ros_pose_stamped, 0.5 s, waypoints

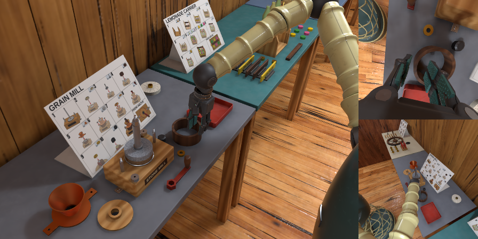R 641 -315 88, 8 -2 -100, 95 -31 8, 41. Base. Camera 398 615 903, 25 -73 -63, -95 -33 0
pose: {position: {x: 0.6408, y: -0.3152, z: 0.0883}, orientation: {x: 0.810, y: 0.585, z: 0.027, w: 0.029}}
gripper: {position: 0.0406}
base: {forward: 0.0000, left: 0.0000, turn_left: 0.000}

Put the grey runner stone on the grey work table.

pose: {position: {x: 0.7163, y: -0.2128, z: 0.2277}, orientation: {x: 0.936, y: 0.351, z: 0.013, w: 0.014}}
gripper: {position: 0.0404}
base: {forward: -0.0001, left: 0.0000, turn_left: 0.000}
